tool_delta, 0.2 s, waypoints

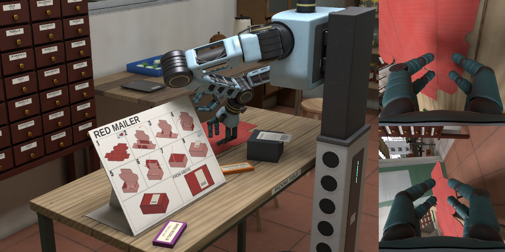R 27 688 2261, -90 37 -24, 36 93 8, 20, tips 19 -18 131, 19 18 131, -19 18 131, -19 -18 131. L 96 693 1856, -35 89 31, 66 46 -60, 29, tips 19 24 130, 19 -21 129, -19 -21 129, -19 21 129. Base. Camera 739, 0 33 94, 100 1 0

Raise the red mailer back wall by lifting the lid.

R501500500500500500499t500500500i500500500m500500500r500500500 L521471511512500500497t500499500i500500501m500500501r500500500 B500500500
